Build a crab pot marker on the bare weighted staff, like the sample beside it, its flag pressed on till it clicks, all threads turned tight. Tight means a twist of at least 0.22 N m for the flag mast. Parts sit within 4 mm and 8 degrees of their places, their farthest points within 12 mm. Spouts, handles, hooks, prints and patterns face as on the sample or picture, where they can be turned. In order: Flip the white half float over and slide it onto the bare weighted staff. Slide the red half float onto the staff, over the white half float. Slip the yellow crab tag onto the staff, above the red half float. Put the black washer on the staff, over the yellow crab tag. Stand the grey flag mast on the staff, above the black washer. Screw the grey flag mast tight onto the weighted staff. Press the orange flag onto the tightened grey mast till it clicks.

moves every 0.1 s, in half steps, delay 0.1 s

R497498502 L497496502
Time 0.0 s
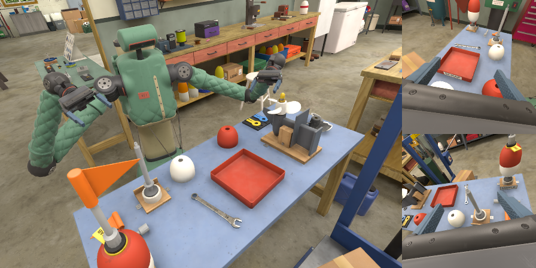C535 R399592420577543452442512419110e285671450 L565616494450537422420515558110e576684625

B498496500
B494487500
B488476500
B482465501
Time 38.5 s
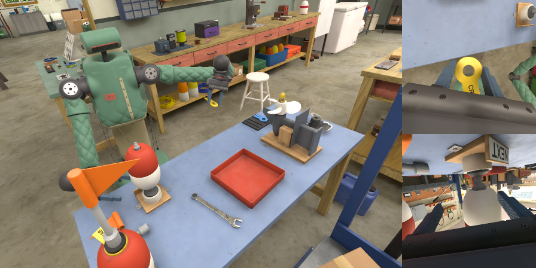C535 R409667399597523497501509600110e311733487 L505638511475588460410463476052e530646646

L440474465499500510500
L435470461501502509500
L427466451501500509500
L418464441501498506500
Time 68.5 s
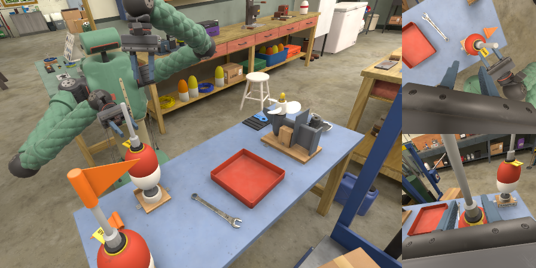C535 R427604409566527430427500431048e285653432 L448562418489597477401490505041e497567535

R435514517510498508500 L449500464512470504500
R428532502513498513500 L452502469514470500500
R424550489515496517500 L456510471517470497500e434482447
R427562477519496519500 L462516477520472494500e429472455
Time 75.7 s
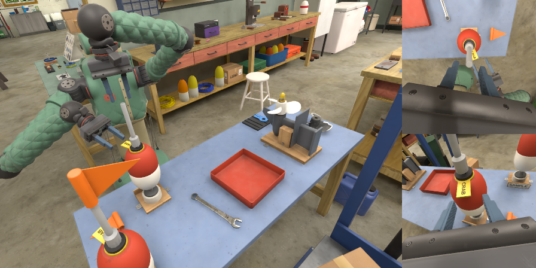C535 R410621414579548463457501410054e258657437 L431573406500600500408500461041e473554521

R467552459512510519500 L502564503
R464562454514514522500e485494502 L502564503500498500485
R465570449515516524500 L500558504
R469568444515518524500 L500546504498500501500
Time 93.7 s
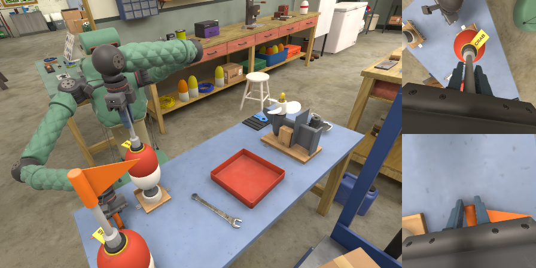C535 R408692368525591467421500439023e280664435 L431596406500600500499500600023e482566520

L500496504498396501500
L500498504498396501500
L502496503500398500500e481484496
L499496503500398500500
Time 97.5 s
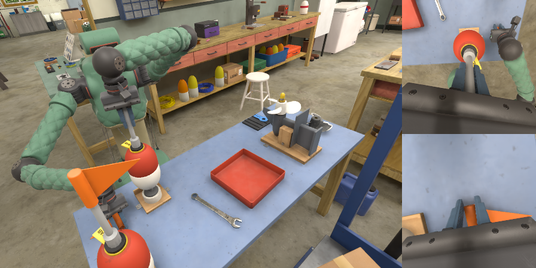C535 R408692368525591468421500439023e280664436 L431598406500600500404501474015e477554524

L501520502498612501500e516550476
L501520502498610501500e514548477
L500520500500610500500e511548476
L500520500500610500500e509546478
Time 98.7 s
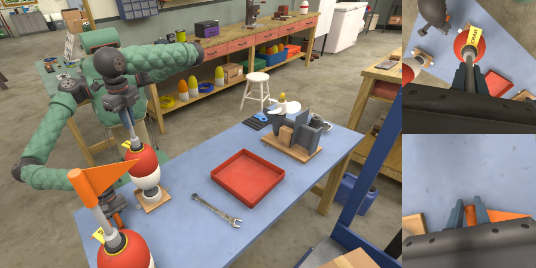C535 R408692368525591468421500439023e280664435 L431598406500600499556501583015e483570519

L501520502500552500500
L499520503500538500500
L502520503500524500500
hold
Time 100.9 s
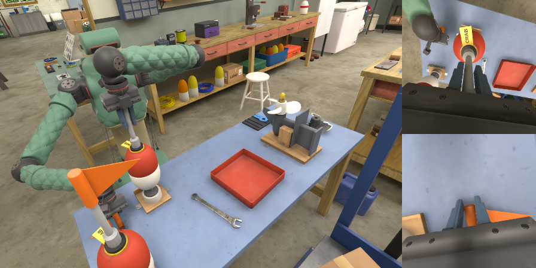C535 R408692368525591467421500439023e280664435 L431598406500600500579500561022e484572518

R499490503
R499478503500498500500 L501498502500500500518
R501458502497494499500 L501490502
R501444502494490501500 L500478504
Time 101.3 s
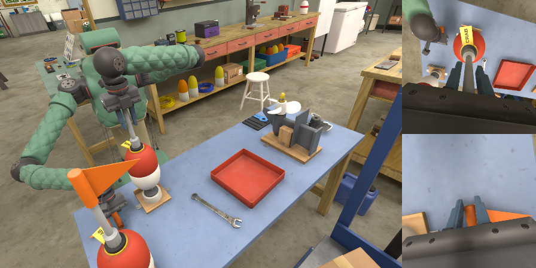C535 R408690368525591468422500438023e280663435 L431598406500600500579500561039e484572518

R499434503490486504500 L499462506e479488489
R498432504488480503500 L500452504
R499436506486474504500 L499440503
R500442504484472505500 L498434501e464468487
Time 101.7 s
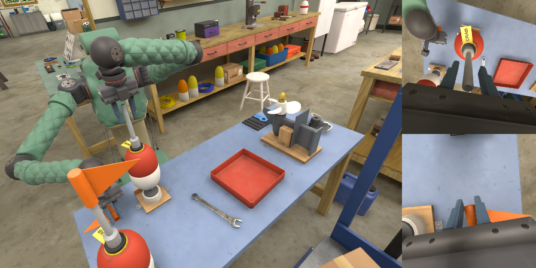C535 R407676368528589464430493429023e278657434 L431590406500600500579500561040e482568519

R500446504481470507500 L501432502e459454495
R497448507480470506500 L504434507e464464495
R498448508480468506500 L507444515e477482493
R497448507479468508500 L512460523497500499500e494480509
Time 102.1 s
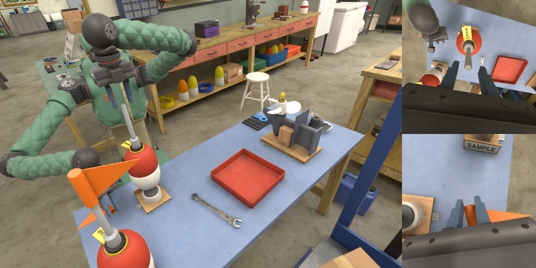C535 R407665369533585458448479417023e275651433 L431576406500600500579500561040e476559520

R498450508479472508500 L525482536493500500500e519478530
R497448511479472508500 L536498553490500499540e546490547
R499446513478470509500 L544514569489500497540e568510559
R497448511479470511500 L549526578487500499540e578524564
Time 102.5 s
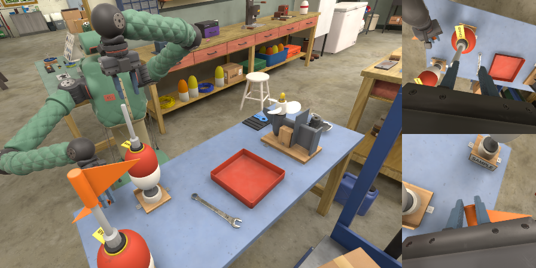C535 R406655371537580453469463412023e270645432 L437573415501600494579503561051e481553529

R495452510479472511500 L551534581491500501540e579532569
R495448510479472511500 L552536583496500500530e572532566
R496450512479472511500 L551536586500500500500
R495450515477474512500 L549534585506500501500
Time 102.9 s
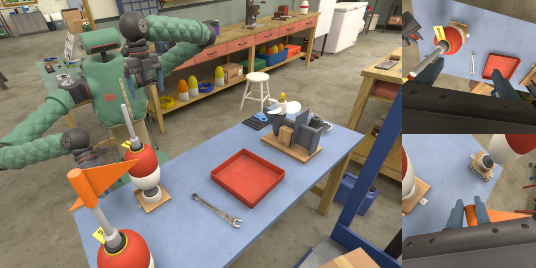C535 R405644373541575449492447416023e266639432 L448581432502599488579506561108e499557547

R495450515477474512500 L550536587510500501500
R495450515477474512500 L547538586513500501500e543532549
R493450516477474512500 L541534576513500501500e535528544
R493450519478474514500 L536528565511500503500e530526536
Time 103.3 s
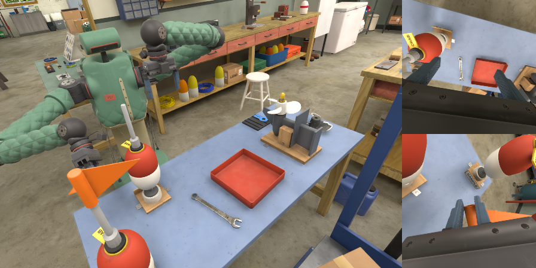C535 R405634376545570445514433427023e263633432 L459590451501600495579502561110e511563562

R493450516478474514500 L525520548
R495452518476476515500 L515512531504500500500
R495454518476476515500 L504506514
R495450518476476515500
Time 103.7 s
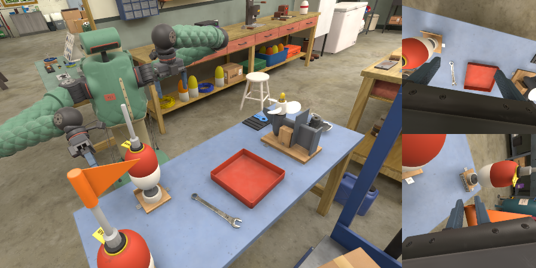C535 R404624380548565441534424444023e259627432 L464594460500600499579500561110e517567571

R496450519476476515500 L498498501
R497450521476478515500
R497450521477478517500
R498452523477478517500
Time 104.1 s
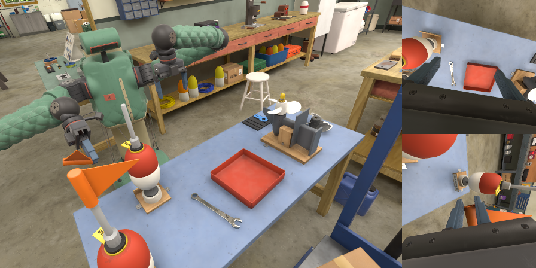C535 R403614383552560439551421466023e257621433 L464594460500600500579500561110e517567571

R499452524476476518500
R500450523476478518500
R503450524476478518500
R504450526476478518500
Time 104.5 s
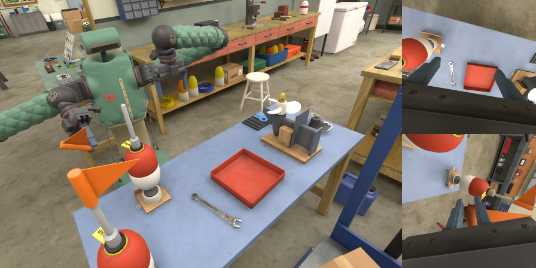C535 R403604388554556437566425490023e255614434 L464594460500600500579500561110e517567571

R506452525476480518500
R506452525476480518500
R509454525476480518500e508468502
R512454523476480518500
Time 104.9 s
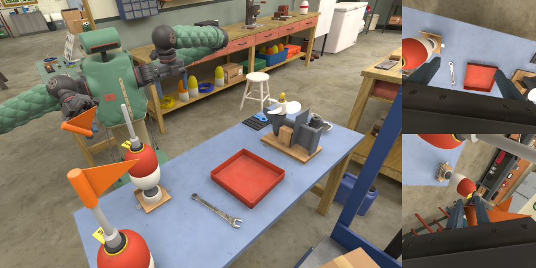C535 R405594393557552436575435514023e255607434 L464594460500600500579500561110e517567571

R516454525474480519500
R519456526475480520500
R522454524475482520500
R525458522476482518500
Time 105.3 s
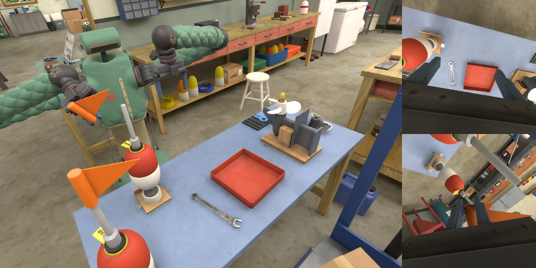C535 R409585398559548435580452537023e257599435 L464594460500600500579500561110e517567571

R530460521474482519500
R531464519474482519500
R535466518475482520500
R539470518475484520500
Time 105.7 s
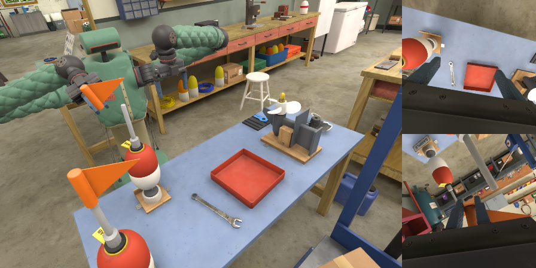C535 R416577402561544435579473555023e262591436 L464594460500600500579500561110e517567571

R546476516476484518500
R549484510479486516500
R545490507482490513500
R538496507486492509500
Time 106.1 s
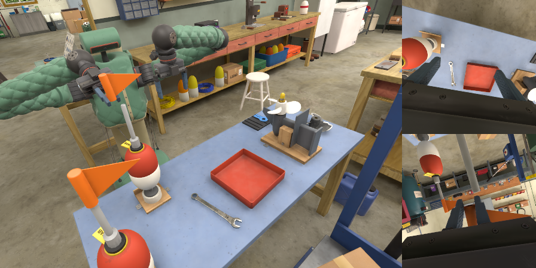C535 R427573405563542434574494567023e270585436 L464594460500600500579500561110e517567571

R524500504493496504500
R511502503498498501500
hold
hold
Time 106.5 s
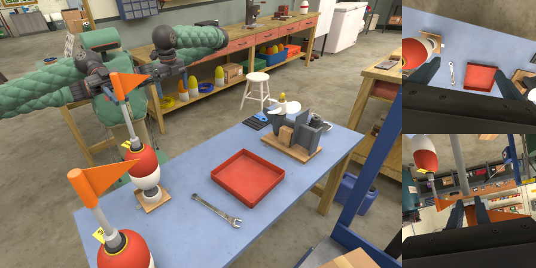C535 R432574405563541434572499569023e276584436 L464594460500600500579500561110e517567571

hold
hold
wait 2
R494498501 L494496499
L493496500
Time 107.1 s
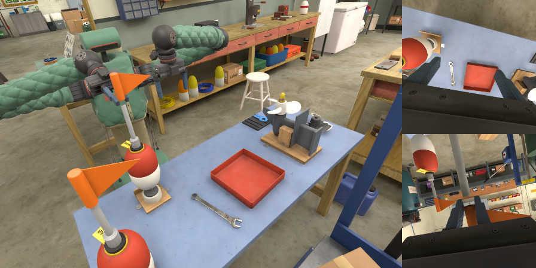C535 R432574405563541434572499569023e276584435 L464594460500600500579500561110e517567571

hold
hold
R497496502498500501500 L498496501
hold
R497502499
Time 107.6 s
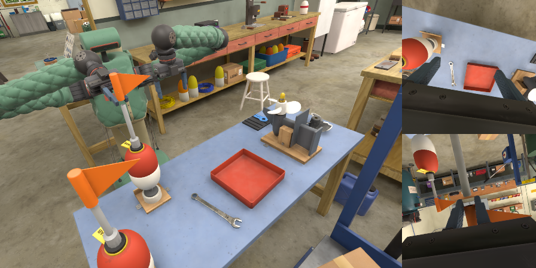C535 R432574405563541434572500569023e275584436 L464594459500600500579500561110e517567571

R497508499
R497514499502498499500
R498516501
R498518501
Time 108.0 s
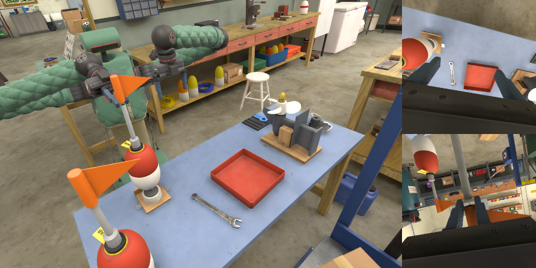C535 R432576405563541434572500569023e275585435 L464594459500600500579500561110e517567571

R498518501
R497514502
R497510502
hold
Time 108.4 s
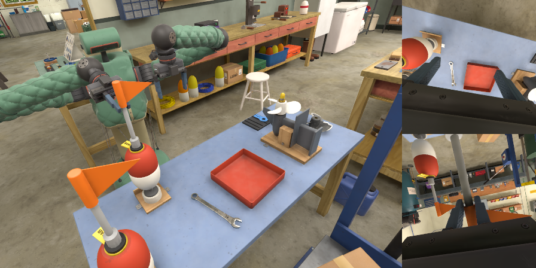C535 R432580405564541435572499570023e275587435 L464594459500600500579500561110e517567571

hold
R497498499
hold
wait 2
R497502502
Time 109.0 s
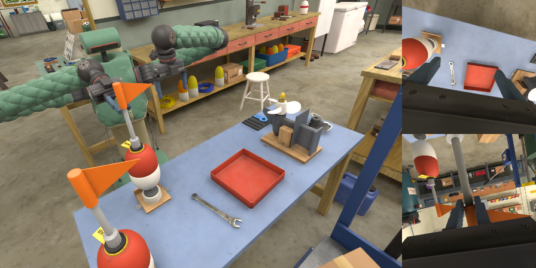C535 R432581405564541435572499570023e274588434 L464594459500600500579500561110e517567571

R497508502
R498514501
R497518499
R497516502
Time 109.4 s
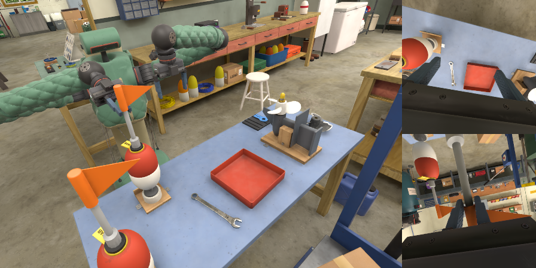C535 R432584405564541435572499570023e274589434 L464594459500600500579500561110e517567571

R497512502
R497510499
R497514499
R497516499
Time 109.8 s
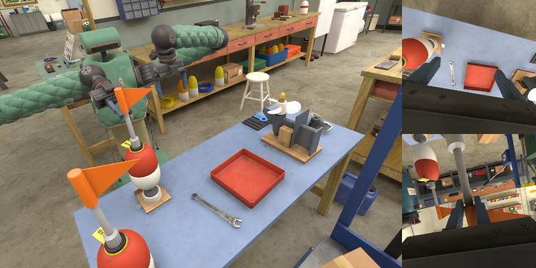C535 R432585405564540435572499570023e274591434 L464594460500600500579500561110e517567571

R499518498
hold
R499518498
hold
hold
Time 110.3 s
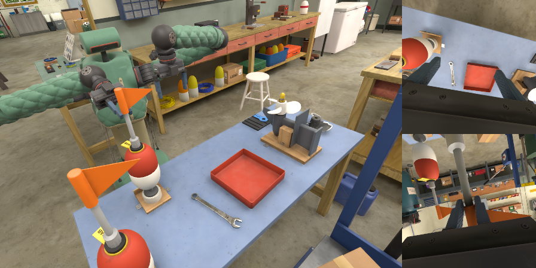C535 R432586405564539434572499570023e274591434 L464594459500600500579500561110e517567570

R499514498
R499510498
R499504498
R497498499
R497496499501500502500
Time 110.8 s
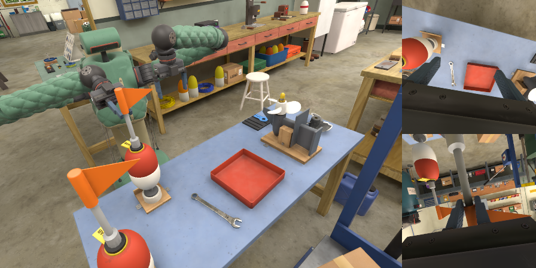C535 R432586405564540434572499570023e274591434 L464594459500600500579500561110e517567570

hold
hold
hold
hold
R496496500501500502510
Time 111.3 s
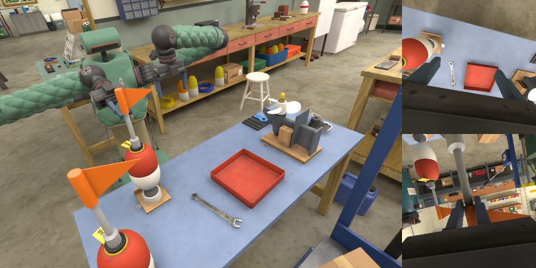C535 R432586405564540435572499570023e274591434 L464594459500600500579500561110e517567571

R496496500501500502507
hold
hold
R497496502500500500511
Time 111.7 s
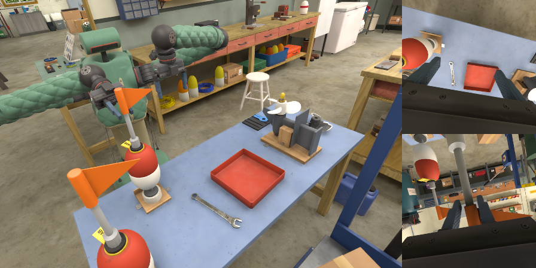C535 R432586405564541435572499570030e274591434 L464594459500600500579500561110e517567571

R493496507
R485498514
R475498525e485500502
R465496534
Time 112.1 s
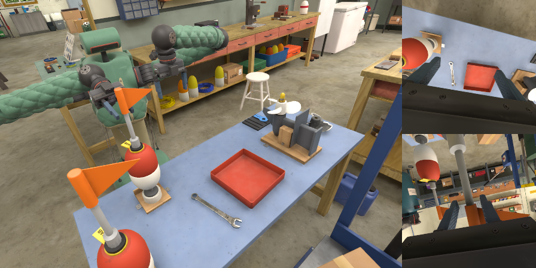C535 R430586407564541435572499570044e273591434 L464594459500600500579500561110e517567571

R455496545
R445498556500498500540
R439498564499500503540
R437498568499500503540
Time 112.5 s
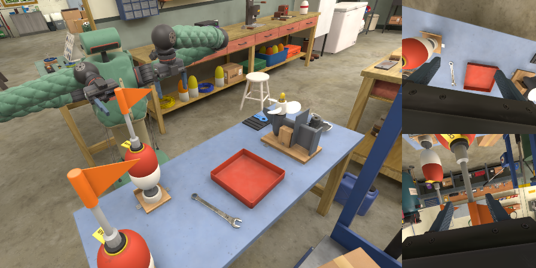C535 R420585417564541435571499570076e264589436 L464594459500600500579500561110e517567571

R437498573500500500526
R436498571
R443496564502500499500
R451498554e464500511
